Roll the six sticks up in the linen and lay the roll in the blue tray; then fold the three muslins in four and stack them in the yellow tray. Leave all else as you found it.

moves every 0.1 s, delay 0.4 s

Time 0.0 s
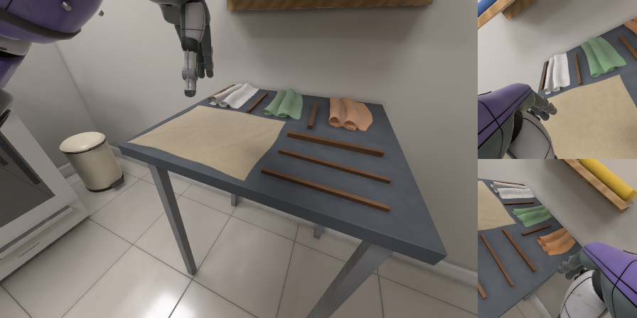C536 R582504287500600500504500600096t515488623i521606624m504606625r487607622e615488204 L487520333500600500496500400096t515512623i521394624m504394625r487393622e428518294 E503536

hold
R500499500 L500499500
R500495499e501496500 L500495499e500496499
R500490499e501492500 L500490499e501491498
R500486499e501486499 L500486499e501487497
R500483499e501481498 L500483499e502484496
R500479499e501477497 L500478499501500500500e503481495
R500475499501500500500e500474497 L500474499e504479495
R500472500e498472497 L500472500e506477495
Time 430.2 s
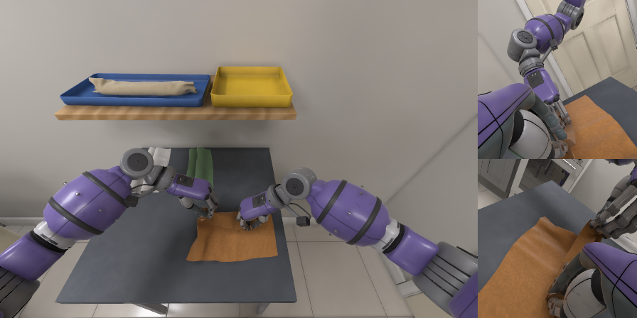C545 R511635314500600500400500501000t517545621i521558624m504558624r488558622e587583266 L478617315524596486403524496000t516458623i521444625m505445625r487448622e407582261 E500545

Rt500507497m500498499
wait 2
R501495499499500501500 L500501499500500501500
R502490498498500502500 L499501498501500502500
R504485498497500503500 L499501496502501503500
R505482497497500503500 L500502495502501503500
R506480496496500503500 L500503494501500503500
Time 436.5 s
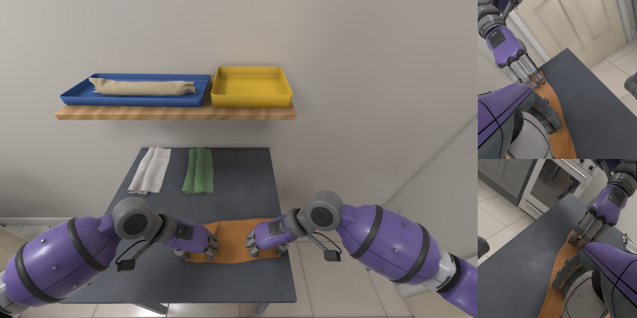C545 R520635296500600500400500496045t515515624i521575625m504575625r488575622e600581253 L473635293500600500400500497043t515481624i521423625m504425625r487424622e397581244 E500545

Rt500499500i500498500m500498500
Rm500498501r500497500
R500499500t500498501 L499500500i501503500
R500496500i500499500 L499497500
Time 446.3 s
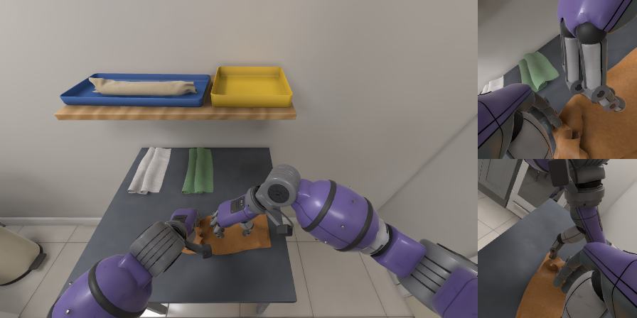C545 R497623304500600500400500500048t515515624i521578625m504578625r487579621e582585268 L467632307500600500504500400053t515486624i521419625m504418625r487421622e417599228 E500545

hold
L500500500
hold
hold
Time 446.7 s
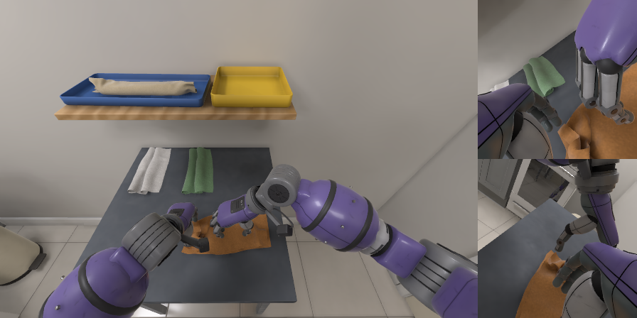C545 R497623304500600500400500500048t515515624i521578625m504578625r487579621e582585268 L467626307500600500504500400055t515488624i521418625m504418625r487417622e417599231 E500545

L498501501500502500500t500498500i500501500r500501500
L497502502500504499500t500496500r500502500e490494501
L495504503500506500500t500491500i499504500m500502500r500505500
L495504503500506500500t500497500i500504500m500504500
L495504503500506500500i500503500m500505500
L496505503500506500500t500498500i500502500m500500501
L497507502500505500500t500492499i500504499m500501500
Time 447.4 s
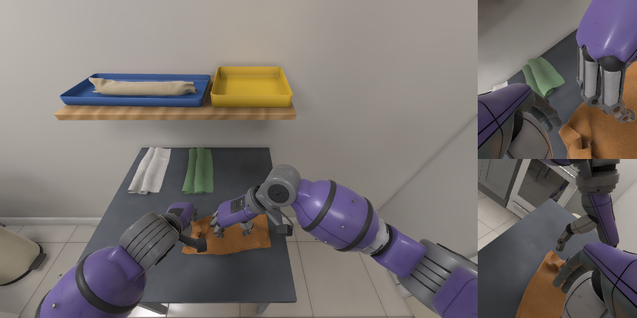C545 R497623304500600500400500500048t515515624i521578625m504578625r487579621e582585268 L466626307500600500501500400053t515487624i521419625m504418625r487418622e415598231 E500545

L498508501t500499500i500501500
L499510500t500504501i500499500m500502500
L500511500501500499500
L500512499
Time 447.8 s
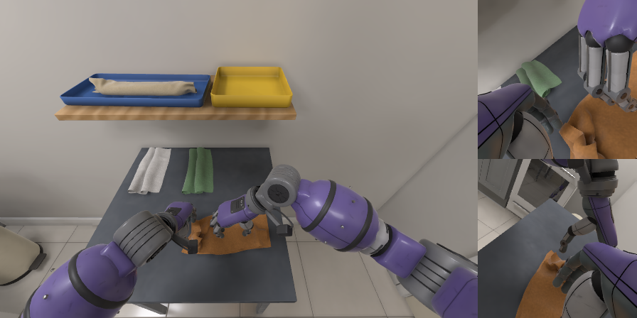C545 R497624304500600500400500500048t515515624i521578625m504578625r487579621e582585268 L464628309500600500492500400045t515483624i521423625m504422625r487422622e411595231 E500545

L500510500t500501500
L501507500
L500505500
hold
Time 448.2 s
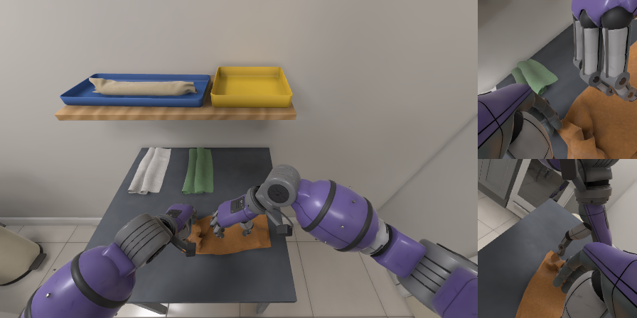C545 R497624304500600500400500500048t515515624i521578625m504578625r487579621e582585268 L464632309500600500490500400045t515483625i521423625m504423625r487422622e410595230 E500545

hold
Li500498501m500499500
L500503500500499501500t500502500i500496501m500498500r500498500
L499503501499498501500t500503500i500495501m500497500r500497500
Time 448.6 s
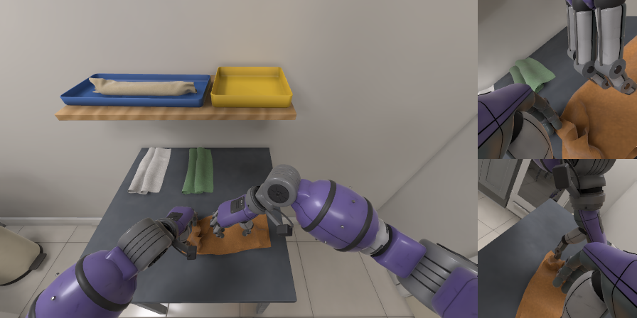C545 R497623304500600500400500500048t515515624i521578625m504578625r487579621e582585268 L464635309501600501490501400045t515484625i521424625m504423625r487422622e410595229 E500545

L499503502499498500500t500504500i500493501m500497500r500496500
L499503503499497500500i500493500r500498500
L499503502499497500500t500504500i500491500m500497500r500497500
L499503502499497501500t500502500m500498500r500498500
L498503502499497501500t500504500i500492500m500496500r500496500
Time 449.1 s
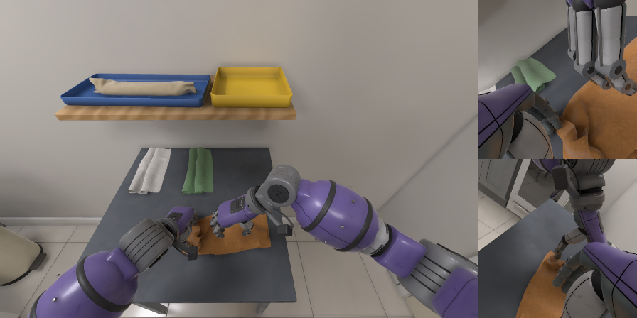C545 R497624304500600500400500500048t515515624i521578625m504578625r487579621e582585268 L464635310500600502491502400048t515485625i521423625m504421625r487421622e411596229 E500545

L498503502499497500500t500504500
L499503502499497500500t500506500i500492499m500496500r500496500
L499503503t500506500m500497500
L499502503499498501500t500507499i500493499m500496500r500496500
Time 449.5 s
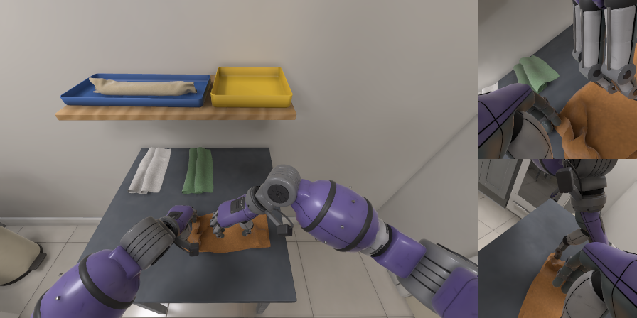C545 R497624304500600500400500500048t515515624i521578625m504578625r487579621e582585268 L464635311500600502495502400057t515489625i521416626m504418625r487417622e412597229 E500545

L498502503499497501500t501507499i500494499m500497500
L499502502499497500500t501507499i500494499m500497500r500497500
L499502502499497500500i500497500m500498500
Lt500500501
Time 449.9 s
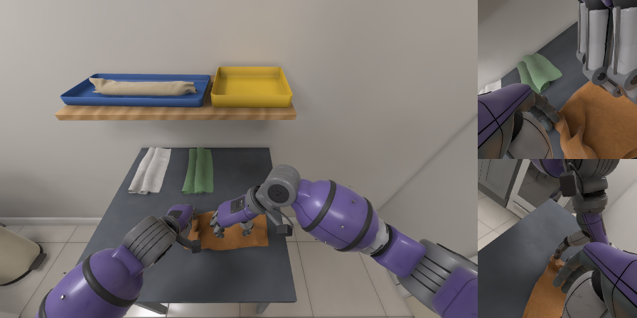C545 R497624304500600500400500500048t515515624i521578625m504578625r487579621e582585268 L463635311500600501499501400065t515492625i521411625m504414625r487413622e413597230 E500545

L499501501t500497501i500501501m500498500
Li500503501
Lm500501500r500501500
Lt500494501i500507501m500503500r500505500
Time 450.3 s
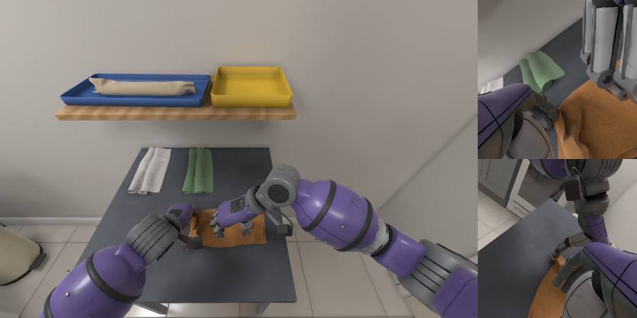C545 R497624304500600500400500500048t515515624i521578625m504578625r487579621e582585268 L463636312500600501502501400078t515500624i521404624m504410625r487410622e415598230 E500545

Lt500488501i500510501m500504500
Lt500487500i499511501m500504500
Lm500503500r500502500
Lt500497499i500506500m500504500r500504500
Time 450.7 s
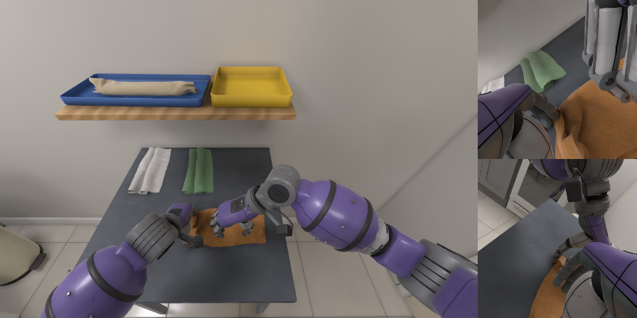C545 R497624304500600500400500500048t515515624i521578625m504578625r487579621e582585268 L463635313500600501503501400077t515498624i521404625m504409625r487409622e415598230 E500545

Li500506500m500505500r500506500
Li500506500m500505500r500507500
Lm500504500
Lr500504500
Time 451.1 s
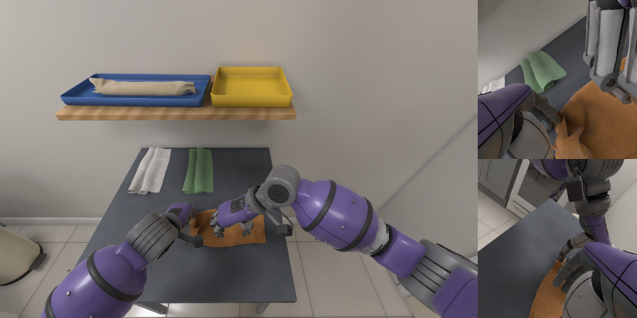C545 R497624304500600500400500500048t515515624i521578625m504578625r487579621e582585268 L463635313500600501503501400058t515486625i521412626m504414625r487414622e415598231 E500545

Lm500502500r500503500
hold
Lt500501500
Lr500501500
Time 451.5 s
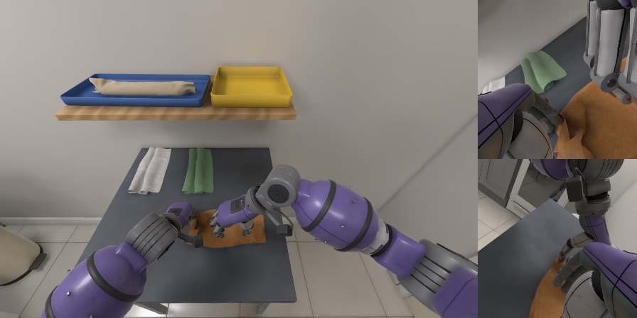C545 R497624304500600500400500500048t515515624i521578625m504578625r487579621e582585268 L463635313500600501503501400053t515486624i521416626m504419625r487422622e415598230 E500545

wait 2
Lt500502500i500502500m500498500r500498500
L500503499t500507500i500497500m500492500r500490500
Lt500512500i500492500m500487500r500485500
Lt500512500i500491500m500487500r500485500
Li500491500r500490499
Lt500503500i500494499
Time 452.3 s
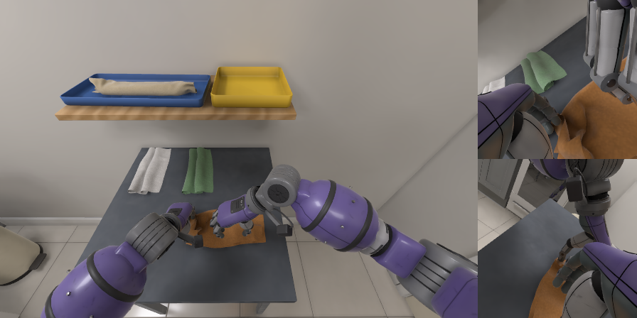C545 R497624304500600500400500500048t515515624i521578625m504578625r487579621e582585268 L463635313500600501503501400054t515487624i521416626m504421625r487425622e415598230 E500545

Li501496499
hold
L500499500
L500496500i500500501
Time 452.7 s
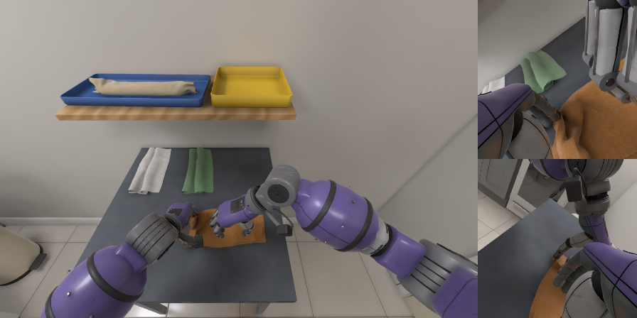C545 R497624304500600500400500500048t515515624i521578625m504578625r487579621e582585268 L463635313500600501503501400076t515499624i521408626m504407625r487409622e415598230 E500545

L499491500i500501501
L499485500i500503501
L497483500500502500500
L495484501500505500500i499500500r500502500
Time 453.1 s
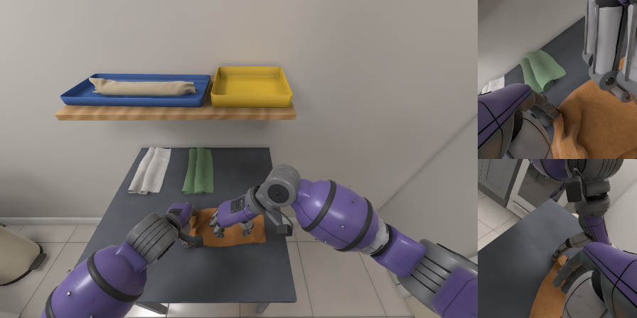C545 R497624304500600500400500500048t515515624i521578625m504578625r487579621e582585268 L463635313500600501503501400082t515501624i521403625m504406625r487406621e415598230 E500545

L491488502501510500500t500496500i500503500m500504500r500503500
L488489503501515499500r500503500
L486490503501518499500t500495500i500503500m500505500r500504500
L485490503501519499500t500496500i500503500m500504500e467473503
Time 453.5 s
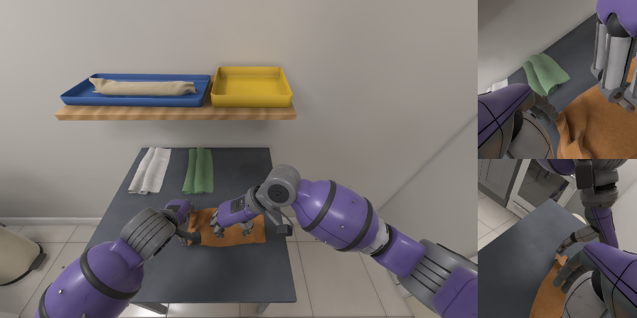C545 R497623304500600500400500500048t515515624i521578625m504578625r487579621e582585268 L462630313500600500502500400081t515501624i521405626m504406625r487406621e414597232 E500545

L485490502501519499500t500495500i500503500m500505500r500505500e467471503
L485491502501519499500t500496500i500504500e471470503
L485491503502519500500t500496500i500503500m500504500r500505500
L485490503502518499500t500496500i500503500m500503500
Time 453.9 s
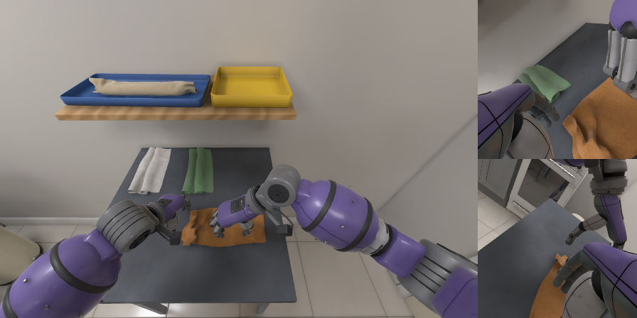C545 R497623304500600500400500500048t515515624i521578625m504578625r487579621e582585268 L458625314501600502483502401073t515497624i521408626m504410625r487409621e404591233 E500545

L486491503501518499500t500496500i500503500m500504500r500504500
L486490503502518499500t500496500i500504500m500504500
L487491502502519499500t500496500i500504500m500504500r500504500
L488491501503519498500i500504500m500503500
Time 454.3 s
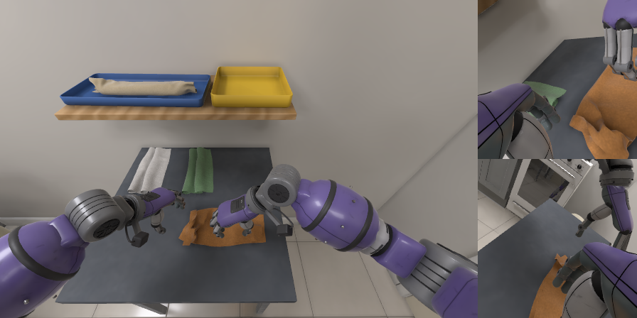C545 R497623304500600500400500500048t515515624i521578625m504578625r487579621e583585268 L452621315501600503456504410063t515492624i521412626m504415625r487415621e392578234 E500545

L488491502503518498500t500496500i500504500m500504500r500504500
L488491502503518499500i500504500
L488491502503518499500t500496500i500505500m500504500r500504500
L488491502503519498500t500497500i500505500
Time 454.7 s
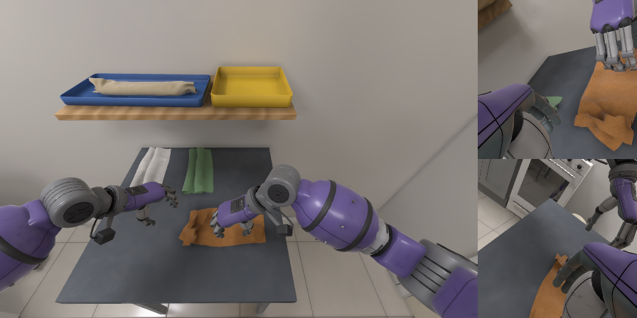C545 R497623304500600500400500500048t515515624i521578625m504578625r487579621e582585268 L446617316504600505434506425054t515487624i521416626m504420625r487419621e385567236 E500545

L488491502503519498500t500496500i500506500m500505500r500505500
L489491502503519499500t500496500i500505500
L490492502502516499500t500496499i500503499m500502499
L492494502502512499500t500499500i500502500m500501500
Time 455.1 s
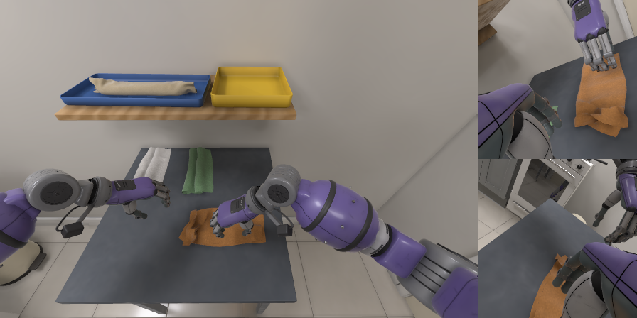C545 R497623304500600500400500500048t515515624i521578625m504578625r487579621e582585268 L441613317507599509417511445045t515483624i521422626m504424625r487423621e382561237 E500545

L495497501501508500500
L498499500
hold
Lt500499500
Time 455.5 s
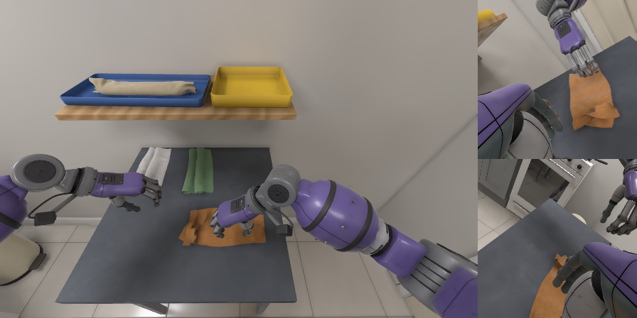C545 R497623304500600500400500500048t515515624i521578625m504578625r487579621e582585268 L437610318512599510407515467036t515479624i521428626m504428625r487428621e382562239 E500545

hold
R498502502
R495504506500499500500
R491506511
R487508516500498500500
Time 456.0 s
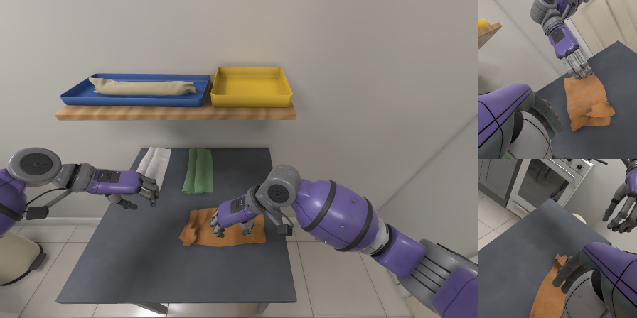C545 R497623304500600500400500500048t515515624i521578625m504578625r487579621e582585268 L435609318513599510404515476034t515478624i521429626m504429625r487428621e383562241 E500545

R486510518
R485511519500498500500
R488511515
R492510510
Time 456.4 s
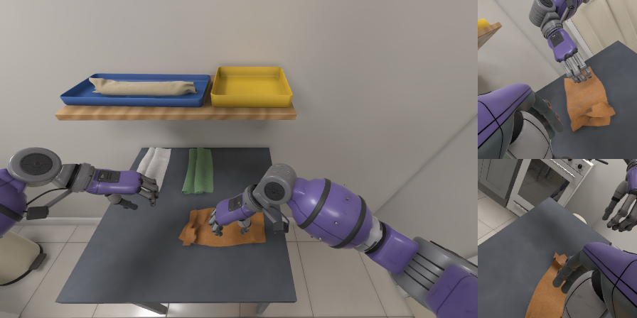C545 R495625307500600500400500500048t515515624i521578625m504578625r487579621e580585269 L435609318513599510404515476034t515478624i521429626m504429625r487428621e383562241 E500545

R496509506
R498508503
R500508500
R500509500
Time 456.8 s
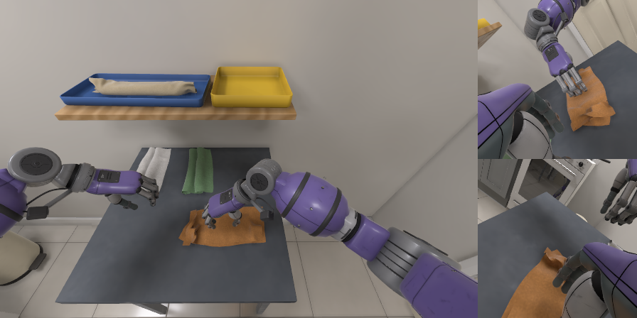C545 R489629314500600499400500497048t515515624i521578625m504578625r487579621e572585274 L435609318513599510404515476034t515478624i521429626m504429625r487428621e383562241 E500545

R500508500
R500505500
R500503500
hold
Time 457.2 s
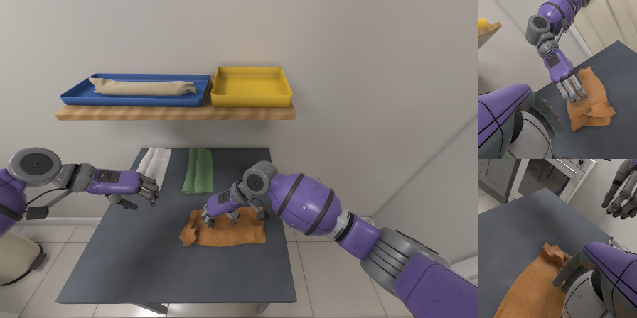C545 R488633315500600499400500497048t515515624i521578625m504578625r487579621e570586274 L435609318513599510404515476034t515478624i521429626m504429625r487428621e383562241 E500545

hold
Rt500501500
Rt500505500i500498500m500499500r500495500
Rt501512499i500494500m500497500r500494500
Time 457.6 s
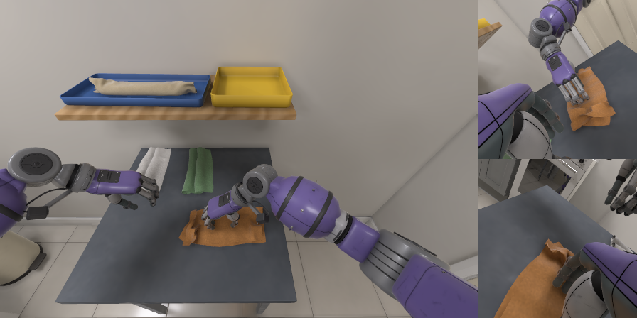C545 R488635315500600500400500497048t515515624i521578625m504578625r487579621e569587273 L435609318513599510404515476034t515478624i521429626m504429625r487428621e383562241 E500545

Rt501519497i500490499m500494499
Rt501517496i500490499m500493499r500496500
Rt501512497i500492499m500493499r500495500
Rt500503500i500496500r500494500
Rt499498501i500499500m500497500r500495500
Rt499496502r500496500
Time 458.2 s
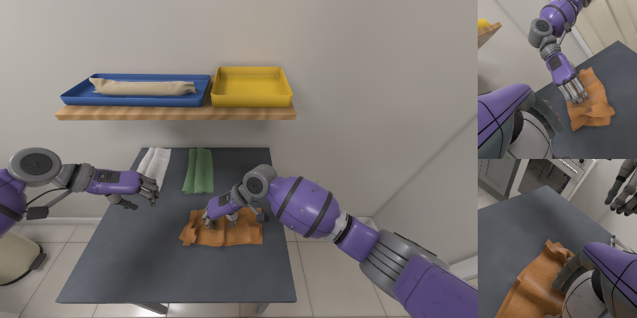C545 R488635315500600500400500497032t516526623i521572625m504575625r488574621e569587273 L435609318513599510404515476034t515478624i521429626m504429625r487428621e383562241 E500545

Rm500499501r500497500
Rt500496502i500501501r500497500
Rt500503499i500498500m500497500
Rt501509497i500494499m500496499r500498500
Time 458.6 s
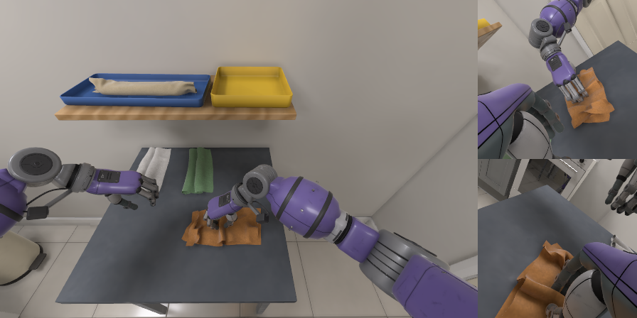C545 R488636315500600500400500497016t516536622i521565624m504568624r488567621e569587273 L435609318513599510404515476034t515478624i521429626m504429625r487428621e383562241 E500545

Rt501514496i500491498m500495499
Rt501511497m500496499r500498500
Rt500507498i499495499m500496499r500498500
Rt500505498i499496499m500496499r500497500
Rt500506498i500495499r500497500
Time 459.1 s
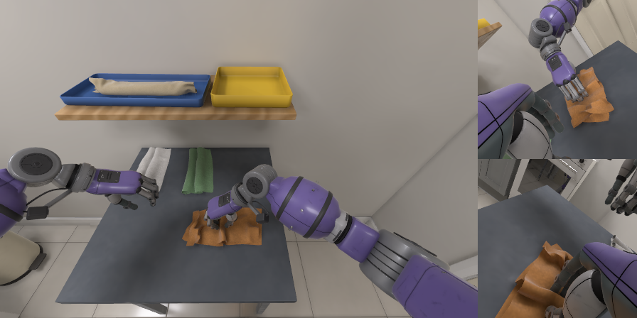C545 R488635315500600500400500497013t516536622i521563624m504565624r488563621e569587273 L435609318513599510404515476034t515478624i521429626m504429625r487428621e383562241 E500545

Rt501506498i500494499m500497500
Rt501507498r500498500
Ri500493498m500497500r500498500
Rt501508497i500493497m500497499r500498500
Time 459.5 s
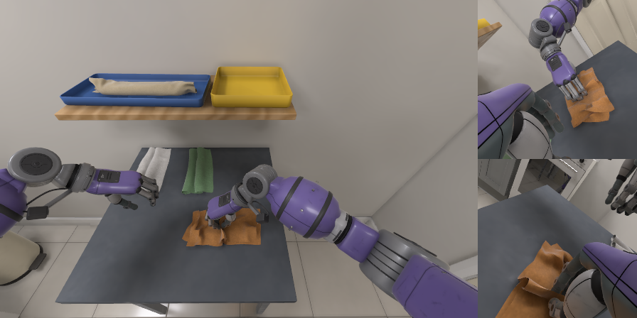C545 R488636315500600500400500497001t516544620i521558623m504561623r488561621e569587273 L435609318513599510404515476034t515478624i521429626m504429625r487428621e383562241 E500545

Rt501509497i500492497m500496499r500498500
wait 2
Rt501509496i499491497r500499500
Rm500496499
hold
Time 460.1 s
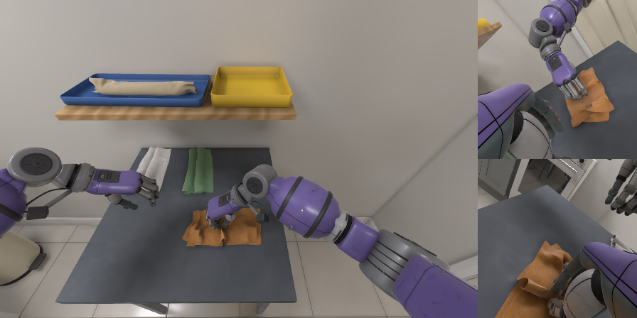C545 R488635315500600500400500497000t517544621i522558624m504558624r488556621e569587273 L435609318513599510404515476034t515478624i521429626m504429625r487428621e383562241 E500545

Rt501510496
Ri499490497r500499500
hold
hold
Rt501511496
Rm501496499
Rm501496498r500499500
Rt501512495i500489496
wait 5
R500498499
R500495499t501514494i499488496m500495498
R500491500
R500487501
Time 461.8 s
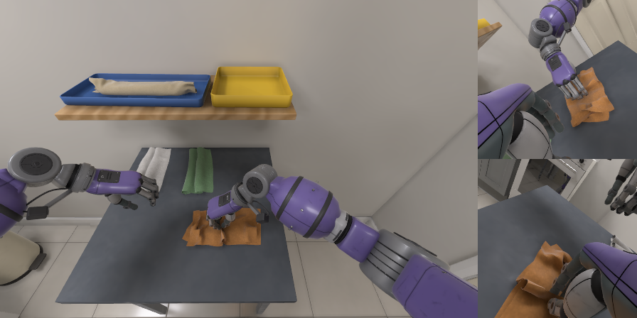C545 R488635315500600500400500497000t516544622i521558625m504557624r488553622e569587273 L435609318513599510404515476034t515478624i521429626m504429625r487428621e383562241 E500545

R500484501t501515494i499487495m500495498r500499500
R500483500
R500481498
R501480497m500494498
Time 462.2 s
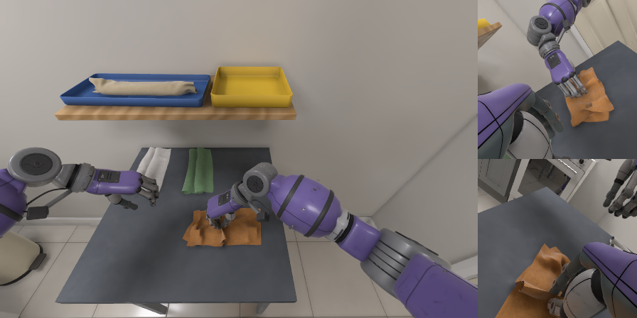C545 R488633315500600500400500497000t516544622i521558625m504556624r488553622e570586274 L435609318513599510404515476034t515478624i521429626m504429625r487428621e383562241 E500545

R501477496
R500477496r500499500
R500477496t502516493
R501477497500501500500
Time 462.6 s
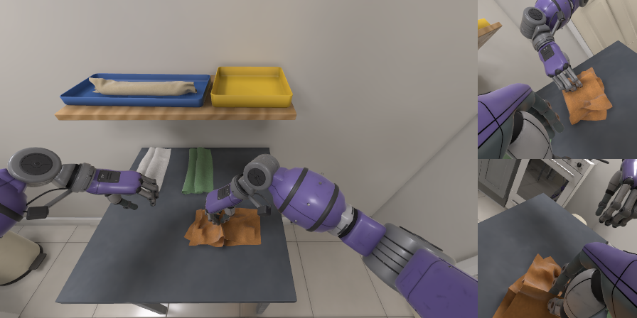C545 R488625315500600500400500497000t516544622i522558625m504556625r488552622e571584275 L435609318513599510404515476034t515478624i521429626m504429625r487428621e383562241 E500545

R501477498500503500500e505491506
R501476498500505500500i498486495
R501477497499506500500
R501478497499506500500
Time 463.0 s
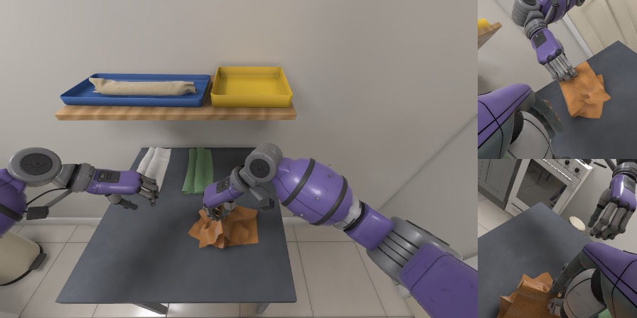C545 R488617313500600500400500497000t516544622i522558625m504555625r488552622e572582277 L435609318513599510404515476034t515478624i521429626m504429625r487428621e383562241 E500545

R501481498500505500500
R501486499500504500500m501494498
R500493500t502517493
Rr500499500
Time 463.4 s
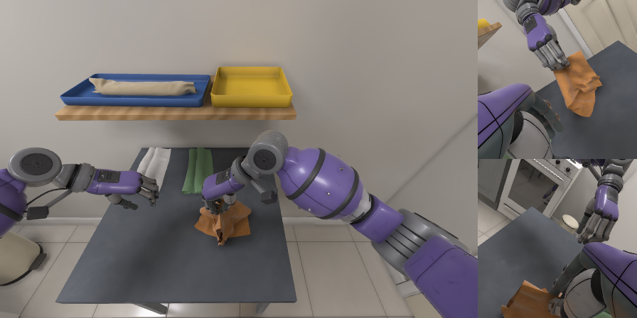C545 R489607312500600500400500503000t515544622i520557626m504555625r488552622e574579279 L435609318513599510404515476034t515478624i521429626m504429625r487428621e383562241 E500545

Rm500494497
hold
Ri500485494
hold
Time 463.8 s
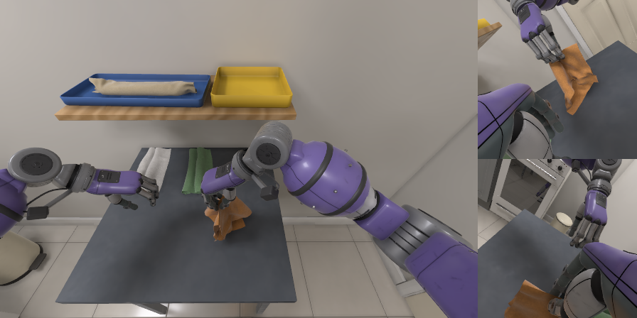C545 R489601312500600500400500509000t515544623i520557626m504555625r488552622e575577280 L435609318513599510404515476034t515478624i521429626m504429625r487428621e383562241 E500545

hold
hold
hold
hold
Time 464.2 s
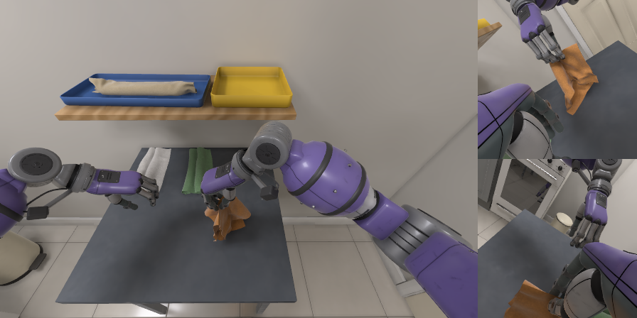C545 R489601312500600499400500509000t515544623i520558626m504555625r488551622e575577280 L435609318513599510404515476034t515478624i521429626m504429625r487428621e383562241 E500545

R496502499t502518492 L496499500
R492505499 L492499499
R487508498 L486499498
R483511498 L483498498
R481514499 L481498497
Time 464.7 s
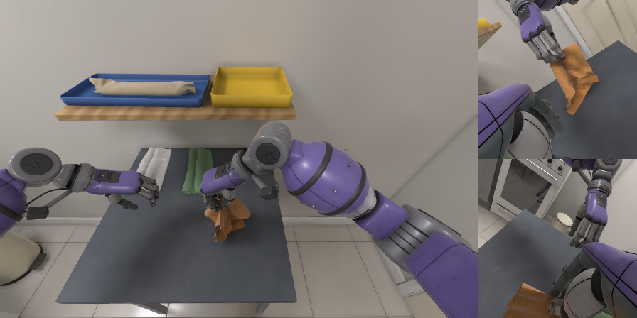C545 R489601312500600499400500509000t515544623i521557626m504555625r488551622e575577280 L435609318513599510404515476034t515478624i521429626m504429625r487428621e383562241 E500545

R481516500 L481498497
R482517500 L481498498
R481519500 L481497498
R481519500 L481498497
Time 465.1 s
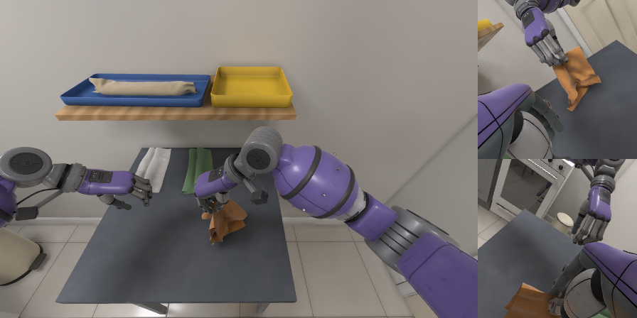C545 R484604311500600499400500509000t515544623i521557626m504555625r488551622e571579280 L430608317513599510404515476034t515478624i521429626m504429625r487428621e382560239 E500545

R482519501 L481498497
R483519501 L485498498
R482520501 L489498499
R483519500
